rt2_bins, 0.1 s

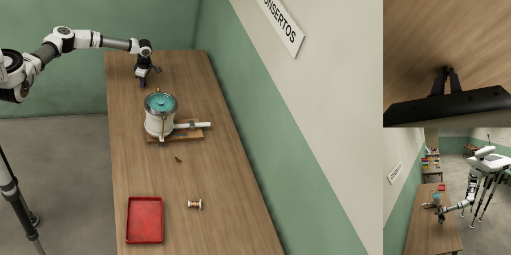R 846 162 20, 0 1 -100, -75 -67 0, 13. Base. Camera 182 -1041 1200, 45 52 -73, 83 -54 13

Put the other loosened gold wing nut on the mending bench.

0 128 128 127 128 128 128 255 128 128 128
